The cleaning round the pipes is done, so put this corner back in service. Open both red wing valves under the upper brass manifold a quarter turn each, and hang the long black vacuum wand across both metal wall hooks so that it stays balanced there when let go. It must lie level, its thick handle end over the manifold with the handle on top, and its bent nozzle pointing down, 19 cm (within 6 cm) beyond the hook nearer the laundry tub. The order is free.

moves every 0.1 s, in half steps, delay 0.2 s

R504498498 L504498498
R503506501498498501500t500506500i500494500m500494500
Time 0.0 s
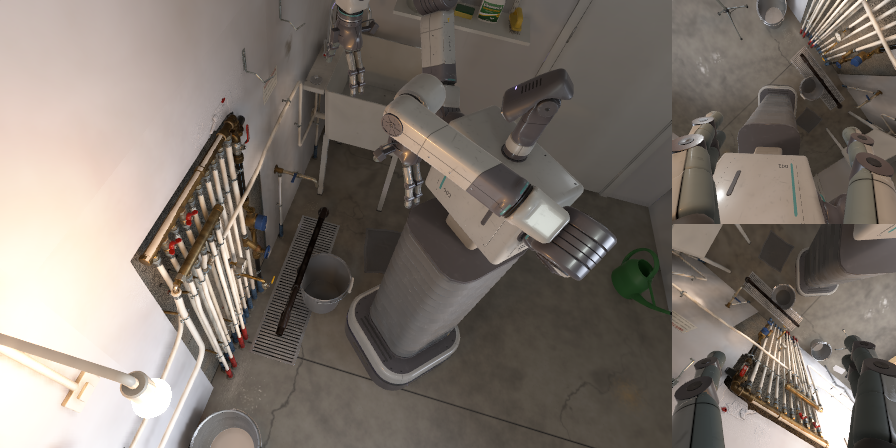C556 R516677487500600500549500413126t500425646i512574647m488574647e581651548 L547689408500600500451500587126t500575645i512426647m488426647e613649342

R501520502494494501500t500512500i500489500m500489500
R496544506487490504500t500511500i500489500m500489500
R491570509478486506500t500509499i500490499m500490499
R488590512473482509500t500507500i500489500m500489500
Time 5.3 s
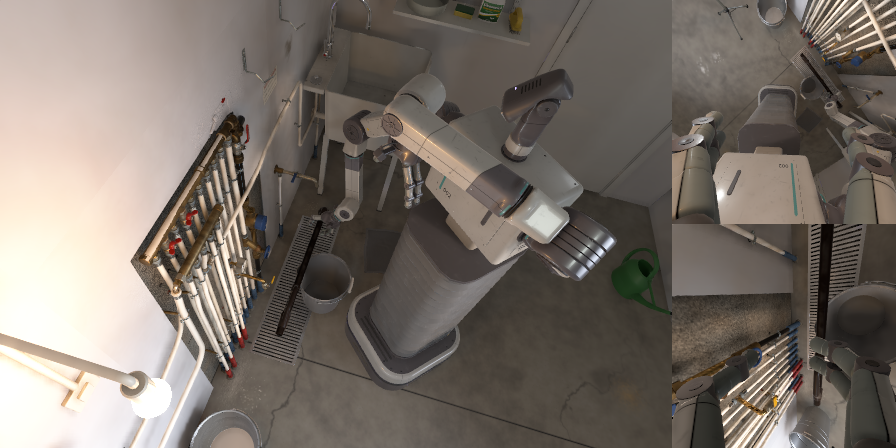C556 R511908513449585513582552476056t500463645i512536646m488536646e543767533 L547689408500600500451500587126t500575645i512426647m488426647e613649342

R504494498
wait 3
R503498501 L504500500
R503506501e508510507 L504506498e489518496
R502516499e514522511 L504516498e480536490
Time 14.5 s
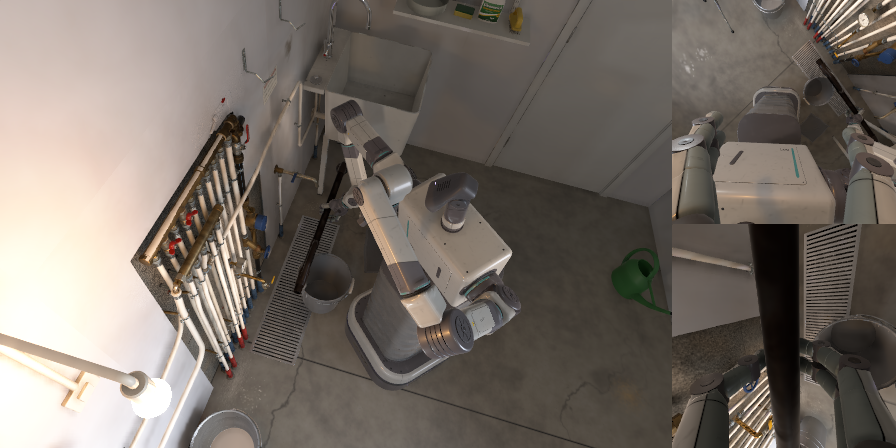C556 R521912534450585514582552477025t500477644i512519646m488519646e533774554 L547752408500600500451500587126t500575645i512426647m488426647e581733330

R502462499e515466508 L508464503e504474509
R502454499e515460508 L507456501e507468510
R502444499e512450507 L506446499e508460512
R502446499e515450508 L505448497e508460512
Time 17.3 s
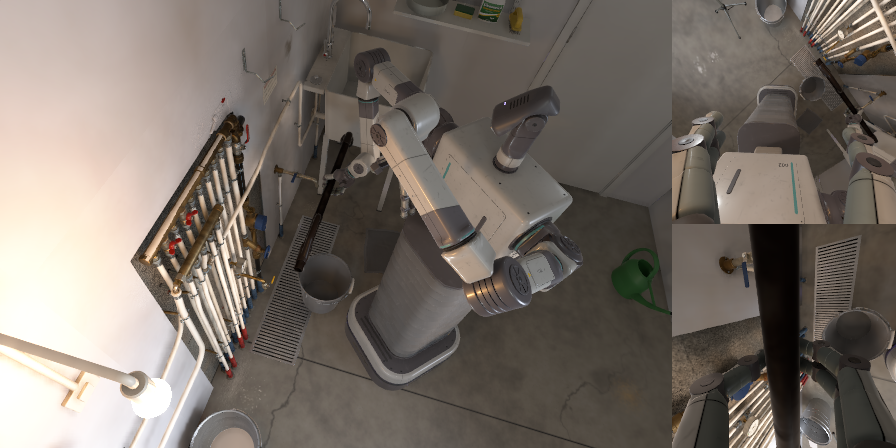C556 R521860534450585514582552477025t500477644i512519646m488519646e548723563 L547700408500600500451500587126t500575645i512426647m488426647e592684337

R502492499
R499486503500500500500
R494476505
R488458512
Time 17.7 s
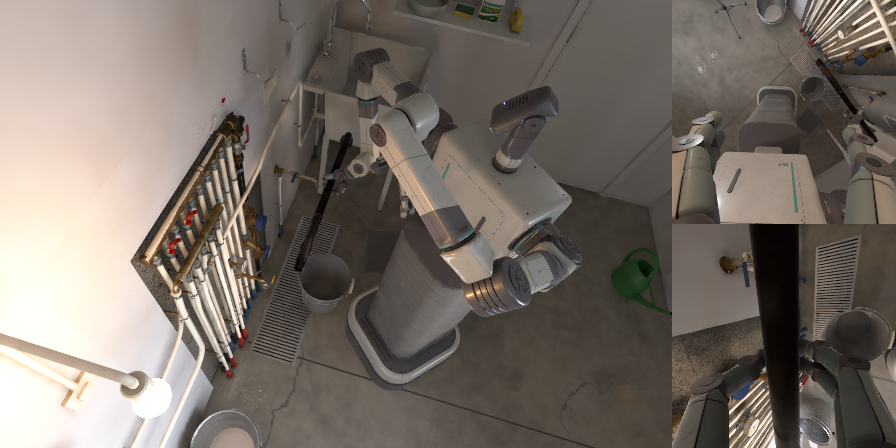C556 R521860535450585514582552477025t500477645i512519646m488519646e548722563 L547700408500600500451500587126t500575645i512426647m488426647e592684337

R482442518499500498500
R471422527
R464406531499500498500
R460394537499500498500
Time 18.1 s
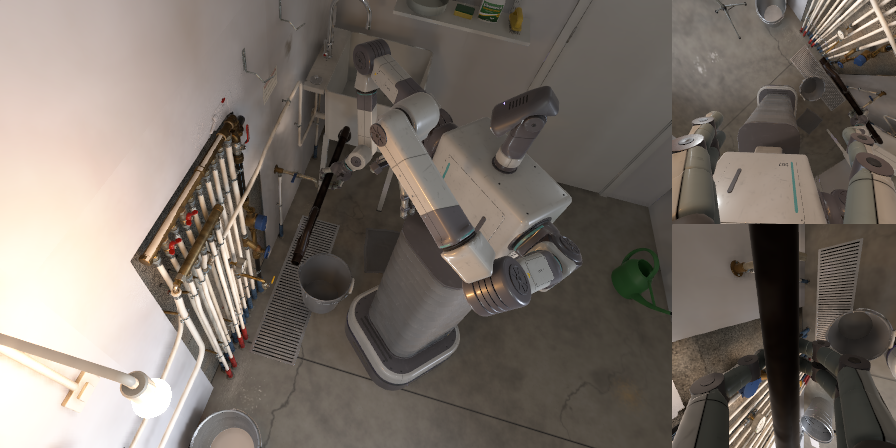C556 R516849539451586513583551477025t500477645i512519646m488519646e546709560 L547700408500600500451500587126t500575645i512426647m488426647e592684337

R460392537499500498500
R459388540499500498500
R456386542499500498500
R456388542498500496500
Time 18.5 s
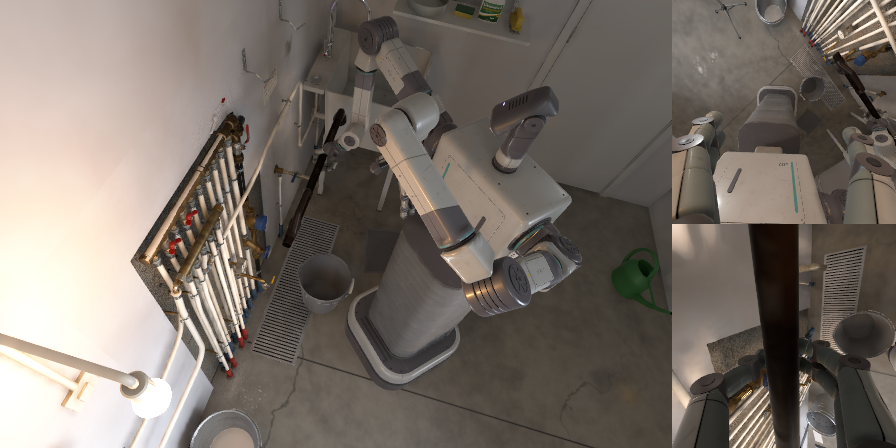C556 R507828547452587513584550476025t500477645i512519646m488519646e550684552 L547700408500600500451500587126t500575645i512426647m488426647e592684337

R458392538
R460390537499498498500
R465390533499498498500
R471390527499500498500
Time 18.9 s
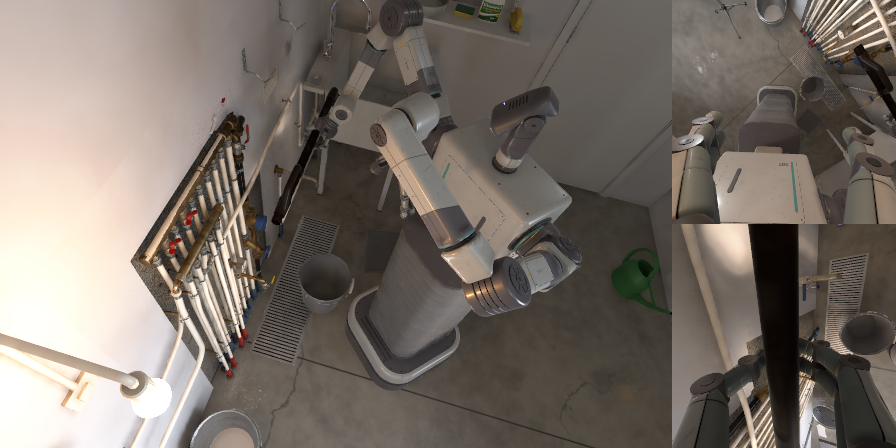C556 R498805555454588512585547476025t500477645i512519646m488519646e566668549 L547700408500600500451500587126t500575645i512426647m488426647e592684337

R477392520499500498500
R482392513499500498500
R486392503498498496500e569490504
R491392500e587524533
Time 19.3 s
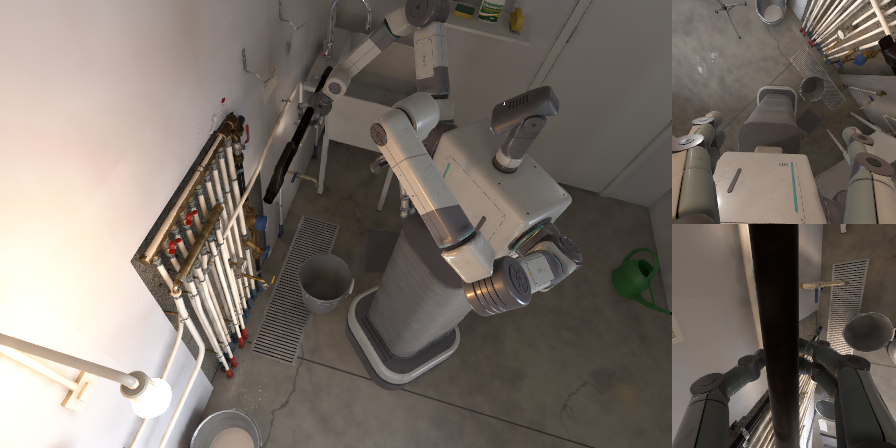C556 R492783560456589511586546476025t500476645i512519646m488519646e582661547 L547700408500600500451500587126t500575645i512426647m488426647e592684337

R493390504499500498500e591548549
R496394506e573554545
R495392504498500496500e548544530
R496392500e531536523
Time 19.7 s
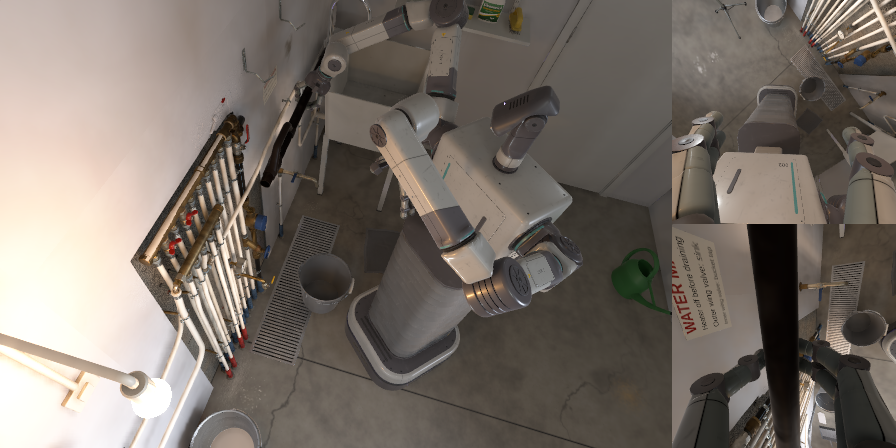C556 R490761561457590510587544476025t500476645i512519646m488519646e600668554 L548700408500600500451500587126t500575645i512426647m488426647e592683337

R493394495498500496500e517538525
R494392496e504544531
R496394500498498496500e492550535
R496396502e478550533
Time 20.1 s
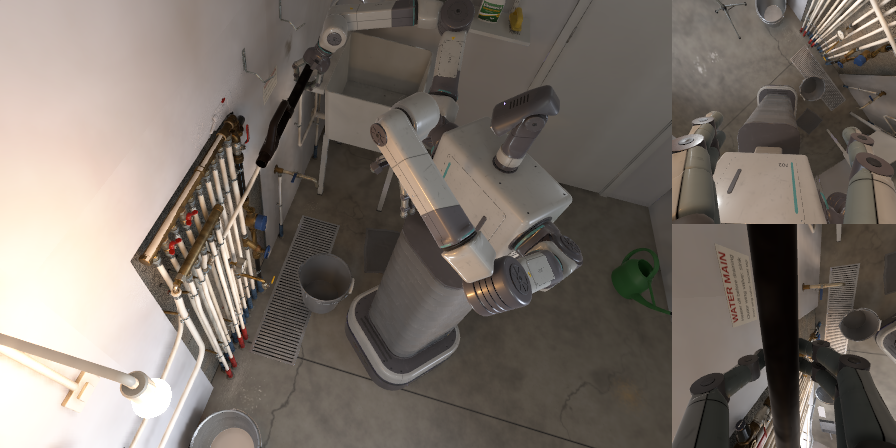C556 R488739561460591509588541475025t500476645i512518646m488519646e606676560 L547700408500600500451500587126t500575645i512426647m488426647e592683337

R496398500499500498500e467548532
R496410500501500497500e461540526
R497426499e467514509
R501446497499500498500
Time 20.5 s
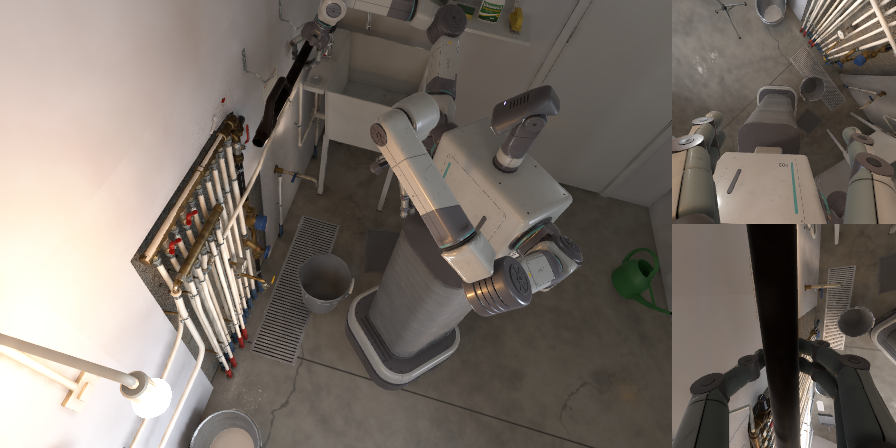C556 R487719562462592508589539476025t500476645i512518646m488518646e600686566 L547700409500600500451500587126t500575645i512426647m488426647e592683337

R503460496
R504476498
R504486500
hold
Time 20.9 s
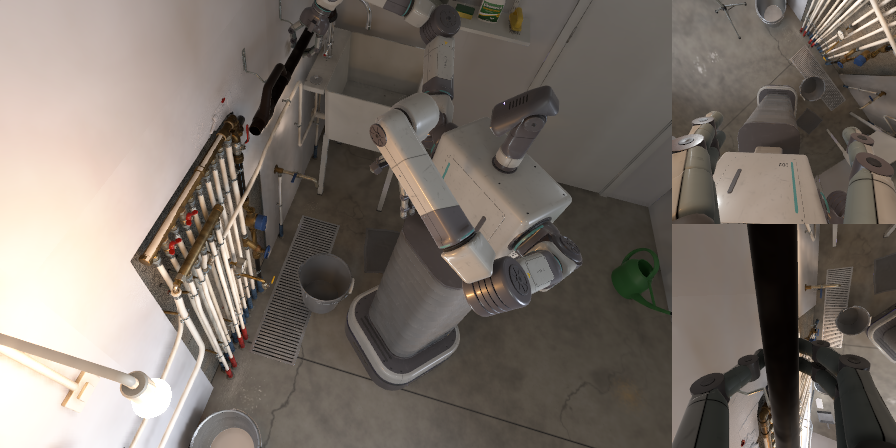C556 R486711562463592508589538476025t500476645i512518646m488518646e598685566 L547700408500600500451500587126t500575645i512426647m488426647e592683336

hold
hold
hold
hold
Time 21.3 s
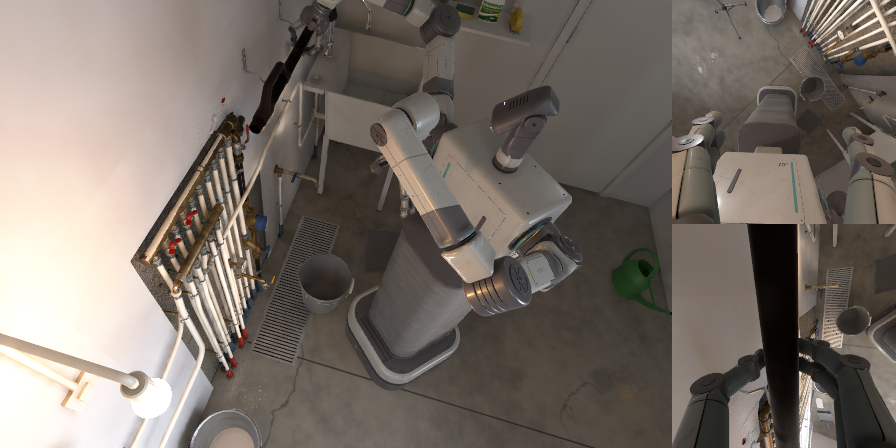C556 R486711562463592508589538476025t500476645i512518646m488518646e597685566 L547700408500600500451500587126t500575645i512426647m488426647e592683337

hold
hold
R508494498
hold
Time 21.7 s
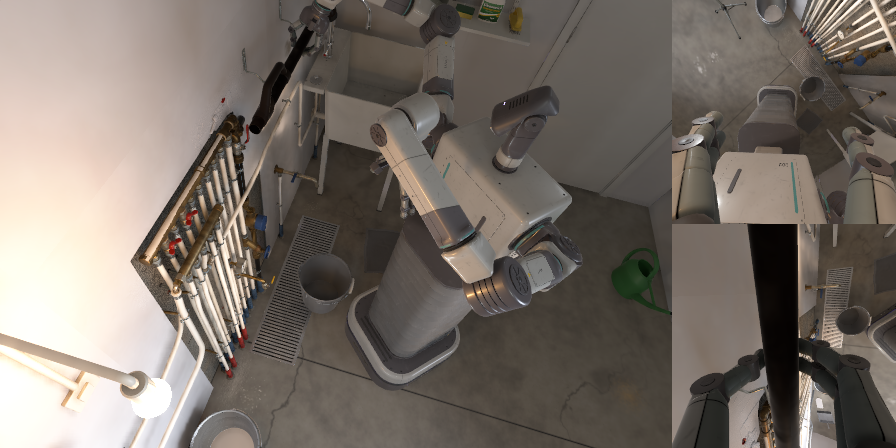C556 R486711562463592508589538476025t500476645i512518646m488518646e597685566 L547700408500600500451500587126t500575645i512426647m488426647e592683336

hold
hold
R496494500
R485494505
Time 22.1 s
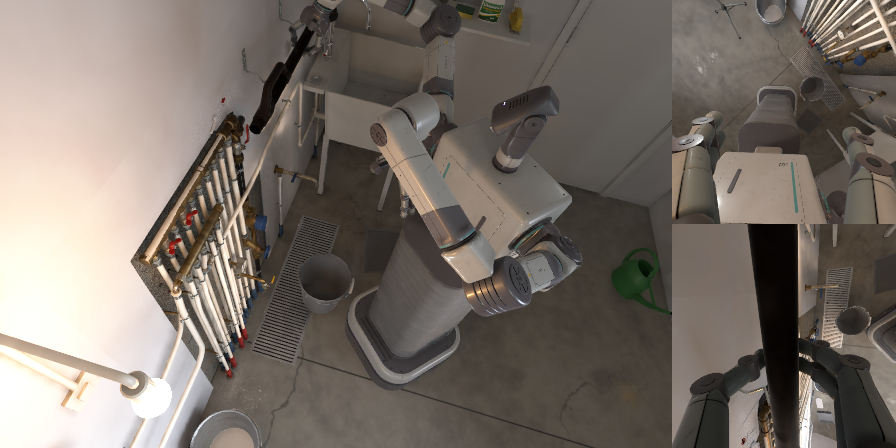C556 R486711562463592508589538476025t500476645i512518646m488518646e598685566 L547700408500600500451500587126t500575645i512426647m488426647e592683337

R468498511499500503500
R456500515500500504500
R450502516501500506500
R453504514
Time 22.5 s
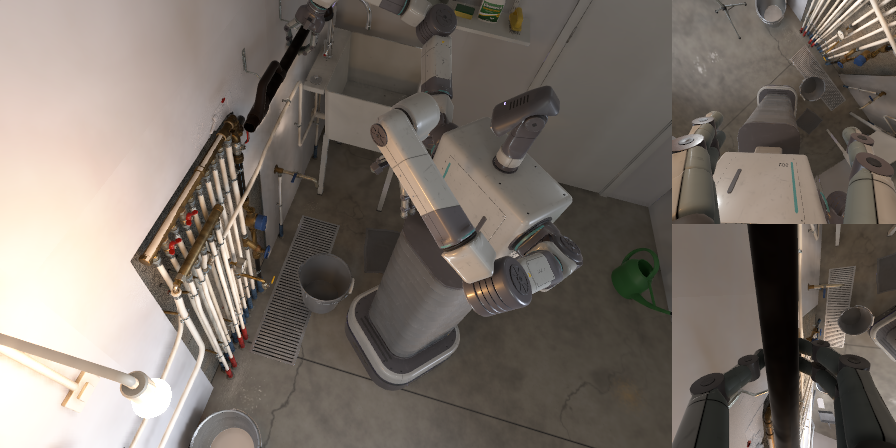C556 R479711564461592508589539475025t500476645i512518646m488518646e592685566 L547700408500600500451500587126t500575645i512426647m488426647e592683337

R460510513
R467514509
R478516506
R490520503
